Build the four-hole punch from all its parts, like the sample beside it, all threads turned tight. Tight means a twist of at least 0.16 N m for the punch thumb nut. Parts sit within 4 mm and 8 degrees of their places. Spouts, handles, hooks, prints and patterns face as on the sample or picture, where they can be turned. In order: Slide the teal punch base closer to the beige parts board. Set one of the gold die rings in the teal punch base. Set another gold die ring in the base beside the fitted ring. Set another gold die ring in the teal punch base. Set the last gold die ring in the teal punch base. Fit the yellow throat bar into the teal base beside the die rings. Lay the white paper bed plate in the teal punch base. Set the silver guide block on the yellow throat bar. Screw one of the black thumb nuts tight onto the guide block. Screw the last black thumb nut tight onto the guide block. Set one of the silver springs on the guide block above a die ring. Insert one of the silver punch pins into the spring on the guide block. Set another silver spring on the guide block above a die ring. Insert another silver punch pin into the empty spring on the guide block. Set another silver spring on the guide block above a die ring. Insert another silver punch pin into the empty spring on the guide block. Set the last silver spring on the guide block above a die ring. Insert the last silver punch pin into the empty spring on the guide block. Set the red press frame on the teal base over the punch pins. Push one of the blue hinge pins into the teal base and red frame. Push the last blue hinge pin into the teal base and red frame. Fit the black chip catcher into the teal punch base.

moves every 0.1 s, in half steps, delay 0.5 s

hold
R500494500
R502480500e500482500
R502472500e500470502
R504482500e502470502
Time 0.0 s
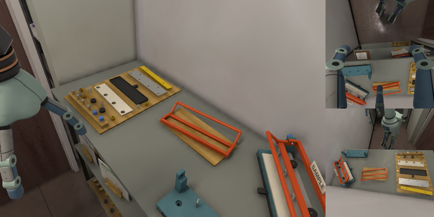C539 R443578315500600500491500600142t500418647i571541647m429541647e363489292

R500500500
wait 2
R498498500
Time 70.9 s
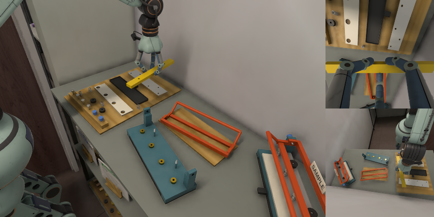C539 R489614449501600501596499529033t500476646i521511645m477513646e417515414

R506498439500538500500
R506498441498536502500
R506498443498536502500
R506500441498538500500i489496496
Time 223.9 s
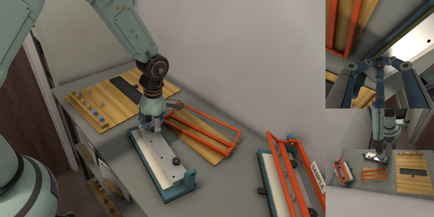C539 R493640391502600499428500431019t500481647i517505646m487509646e447507365

R502498498500482500500t500498500i502501500m498501500
R502498498498440500500t500496500i503502500m496501500
R502498500498410500500
R502500500498400502500i502501500
R502500500498402502500i502501500m498501500
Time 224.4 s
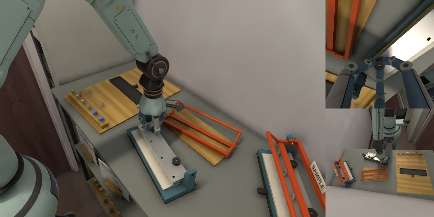C539 R493640391501600499427500432020t500481647i517505646m487510646e447507365

R500500500498402500500i501503500m498501500
R500500500498400500500i500503500m498500500
R500500500498400502500i499503500m498500500
R500500500498402502500
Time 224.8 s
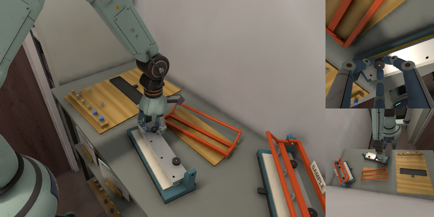C539 R493639391502600499467500406027t500477647i520507647m483511646e447506365

R500500500498400500500
R500500500498400500500
R500500500498400502500
R500500500498424502500
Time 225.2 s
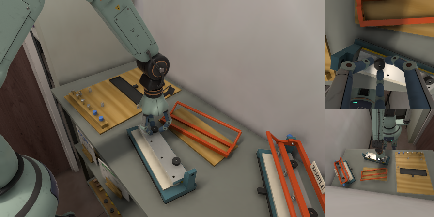C539 R493639391502600499541498409030t500476647i521510647m481512646e447506365

R500500500500464500500
hold
R500500500
Rt500506500i495498500m504498500
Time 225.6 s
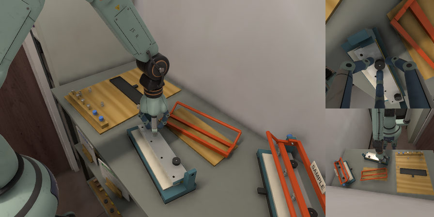C539 R493639391502600499592498462030t500476647i520511647m480512646e447506365

hold
hold
Rt500501500m504498501
Ri500500499m504497500
Rt500509496i490494495m508495496
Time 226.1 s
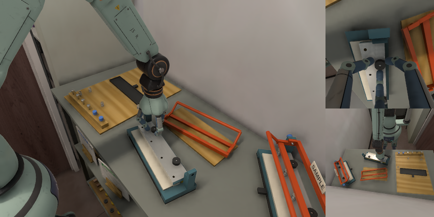C539 R493639391502600499599498487030t500476647i520511647m480512646e447506365

Rt500516492i481489489m516490489
Rt500517492m517490489
hold
Rt500515493
hold
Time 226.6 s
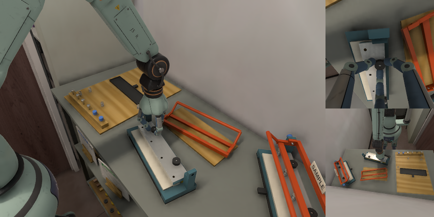C539 R493639391502600499599498486022t500480647i517510647m484509647e447506365

hold
R502500500500530500500
R502500500500558500500
R500500500502568500500t500516492i480490489m517489489
R500500500502564500500t500518491i477491487m518486487
R502498500500540500500t500519490i473493485m518483486
R502498502500516498500t500520490i470494484m517481486
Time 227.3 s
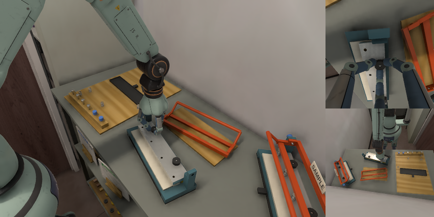C539 R493640391502600499599498486019t500482646i516509646m485509646e447507365

Ri469495484
Ri469495484m517480486
R502498500500504500500i470496484m516479486
R502498500500528500500
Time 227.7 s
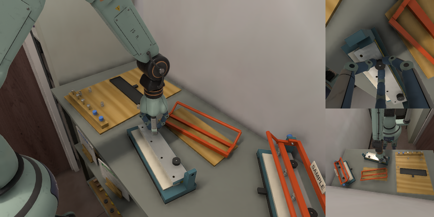C539 R493640391501600499583498444019t500483646i519504646m489512645e448507365

R502498500500552500500t501519490i469497484m516478485
R502498500502562500500
R502498500502562498500t501519490i468498484m516478485
R502498500500540498500
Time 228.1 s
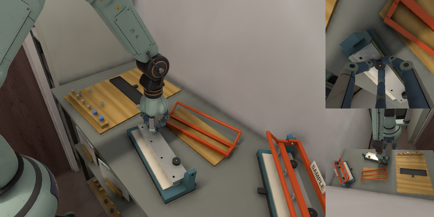C539 R493640391502600499579498439018t500483646i518504646m489512645e447507365

R502498500500516500500t501520489i467499483m515477485
hold
Rt501519490i467499483m514475485
Rt501515493i474495487m514483489
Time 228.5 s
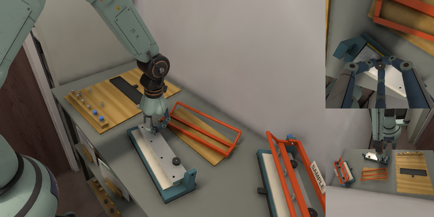C539 R493640391501600499556498417018t500483646i518504646m488512645e447507365

Rt500505498i491499497m504494497
Rt500499500i501500500m499501500
Rt500497500i502502500m497501500
R502500500t500495500i503504500m495502500
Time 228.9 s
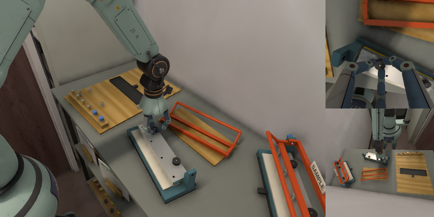C539 R493640391501600499541498409018t500483646i518506646m489512645e447507365

Rt500493500i504507500m491501501
Rt500494500i503506500m492500501
Ri501504500m494499501
Rt500499500
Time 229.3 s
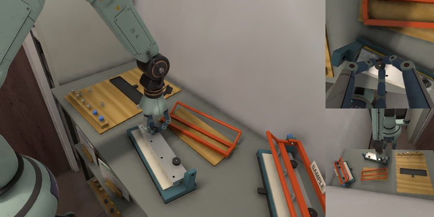C539 R493639391501600499541498409022t500481647i520505647m488514646e447507365

hold
hold
Rm499500500
hold
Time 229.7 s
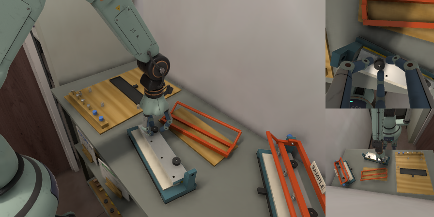C539 R493639391502600499541498409035t500474647i523512647m480514646e447507365

R500498500
R500494500t500505500i495498500m504497500
R498484502t500504499i495498499m504497499
R498472504500498500500t500504500i496498500m503498500
R495456511500494500500t500503499i497498499m503498499
R492446521500490500500t500503499i497498499m503498499
R486444540500486500500t500502499i498499499m502499499
R478452557500482502500t500499501i501500501m500500501
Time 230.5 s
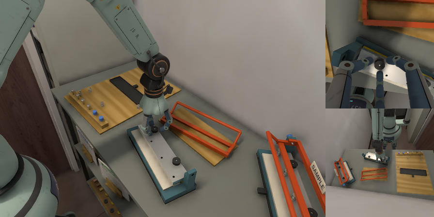C539 R493639391501600499541498409034t500475647i522512647m478513647e447506365

R471468571500480502500t500499501m499501501
R468484582500478502500
R465500588500478502500
R465512588500478502500
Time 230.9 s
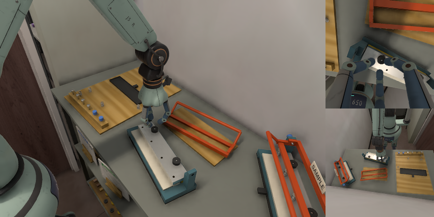C539 R492630394502600499544498410024t500480646i517510646m482510646e442502363

R468530582500478500500
R471546573502478500500
R474560563502480502500
R479566554502482502500
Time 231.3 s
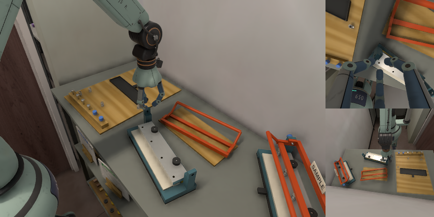C539 R486623408501600499557499418025t500479647i518510647m482510646e437501367

R484558542502484500500
R487542529502488500500
R492526517502492500500
R497512508
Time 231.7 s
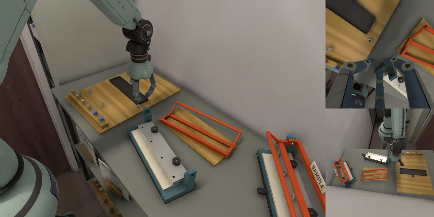C539 R479629426501600499570499429025t500479647i518510647m482510646e437507378

R500504502
R500500500500500500500
hold
R500500500
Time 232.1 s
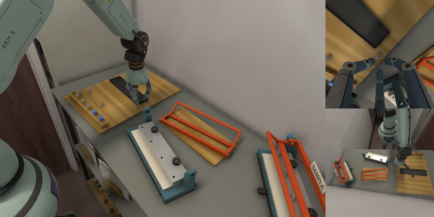C539 R475641436500600499578499438025t500479647i518510647m482510646e439515387

hold
hold
hold
hold
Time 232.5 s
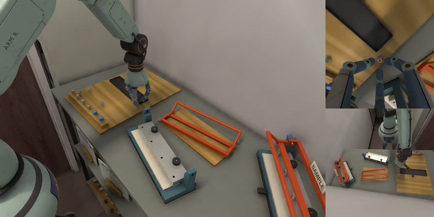C539 R475643437500600500579500439025t500479647i518510647m482510646e440517388

R500502500
R500508500
R500514500500500502500
R500520500
R500522500
R500518500500498500500
R500512500
R500508500
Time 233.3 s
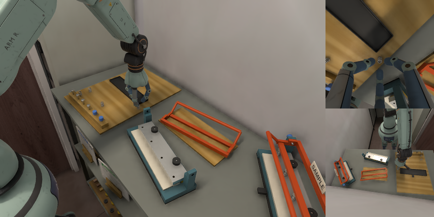C539 R475644437500600500579500439025t500479647i518510647m482510646e440517388

hold
hold
Rt500505500i495498500m504498500
hold
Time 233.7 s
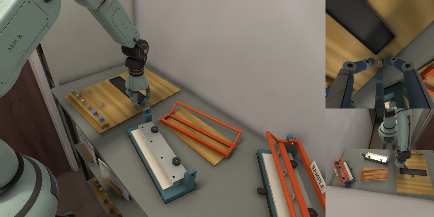C539 R475648437499600500580500440025t500479647i518510647m482510646e441520390

Rt500505500i495497500m504498500
Rt500505500i495497500m504497500
Rt500505500i495497500m504497500
Rt500505500i495497500m504497500
Rt500505500i494497499m504498500
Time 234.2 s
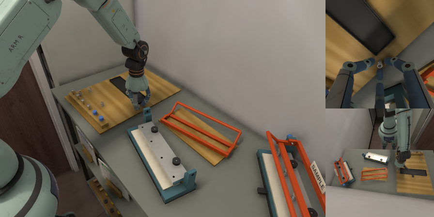C539 R475649437499600500580500440024t500480647i518510647m483510646e441520390

Rt500502498i496498497m503498498
Rt500505497i492495495m507496496
Rt500506496i491495494m509495494
hold
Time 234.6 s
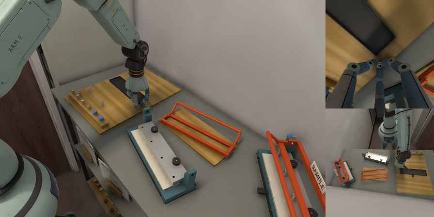C539 R475649437499600500580500440011t500487647i512507647m487507647e441520390

hold
Ri492496496m508496496
R500496500
R500488498
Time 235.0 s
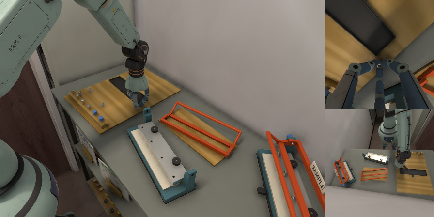C539 R475649437499600500580500440008t500488647i510506647m488506647e441520390

R499478494
R498468482
R497460466
R492460444
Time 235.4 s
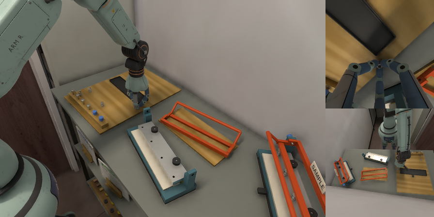C539 R475649437499600500580500440007t500488646i510505646m489506646e441520390

R490458425
R489458413498498500500
R489458407
R488460403498498500500
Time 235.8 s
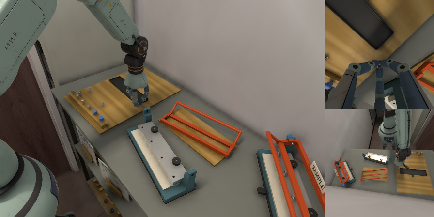C539 R475643434499600500580500440007t500489646i510505647m489506646e440517388

R492464404498498500500
R500470403498498500500
R508476403498498500500
R520486399496498500500
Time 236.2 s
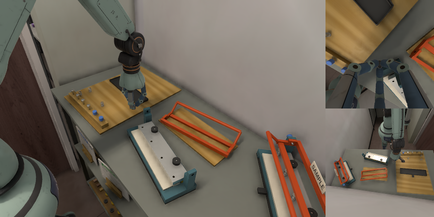C539 R472634417500600500580500440007t500489646i510505647m489506646e436506376

R530494398
R534498402498498500500
R538500402
R547504407496498498500
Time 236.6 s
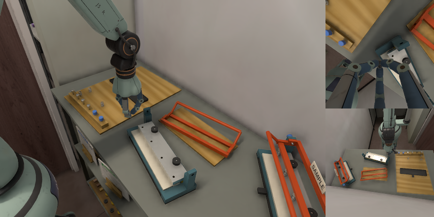C539 R471626396500600500581500441007t500489646i510505647m489506646e431496362

R554508414
R565512425498498500500
R576516434498498500500i492497496m508495495
R581520444498498498500
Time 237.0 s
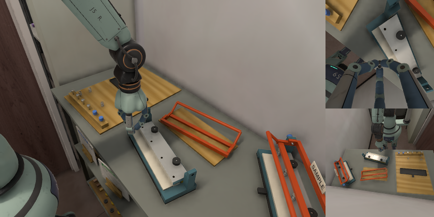C539 R478625374500600499582500443007t500489646i510505647m489506646e430493352

R579520450498498498500
R566516461498498498500
R550512473
R530508483
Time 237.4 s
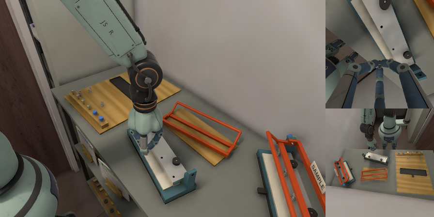C539 R490627356500600498583499444007t500489646i510505647m489506646e436494347

R513504493
R504500498
hold
hold
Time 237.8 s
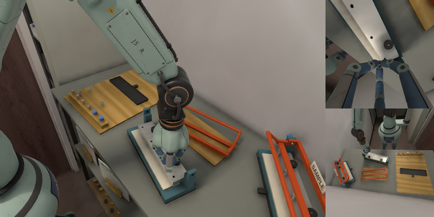C539 R506630346500600498583499445007t500489646i510506647m489506646e448501344

hold
hold
hold
hold
R500502500
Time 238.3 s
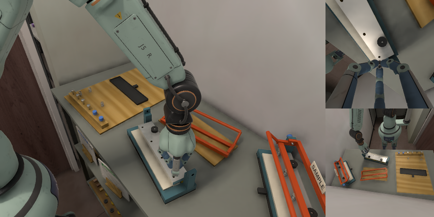C539 R509631344501600497583498445007t500489646i510506647m489506646e451502343

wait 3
R500508500
R500516500
R500524500502500500500
R500528500
R500522500
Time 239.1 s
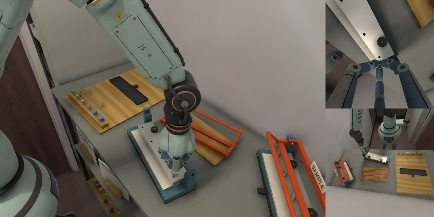C539 R509631344501600497583498445007t500489646i510506647m489506646e451502343

R500512500
hold
R500502500
hold
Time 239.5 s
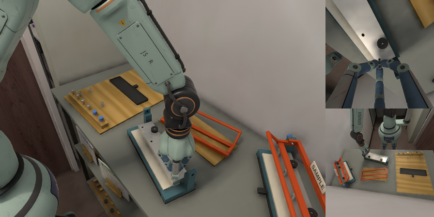C539 R509635344501600498583498445007t500489646i510506647m489506646e453504343

R500500500500500502500
hold
hold
Rt500504498i494498497m506496497
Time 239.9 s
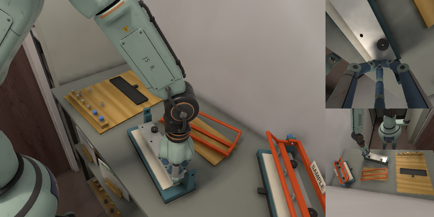C539 R509638344501600498583498445007t500489646i510506647m489506646e455506343

Rt500501499i498499499m502499499
Rt500499500i501501500m499501500
Rt500497500i503502500m497502500
Rt500495500i504502500m496502500
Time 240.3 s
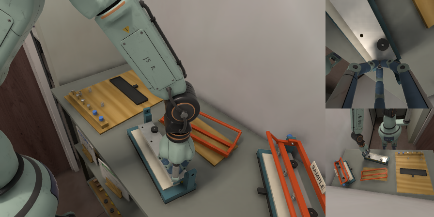C539 R509638344500600498583499445007t500489646i509506646m488506646e455506343

Rt500494500i506503500m495503500
Rm498502500
hold
hold
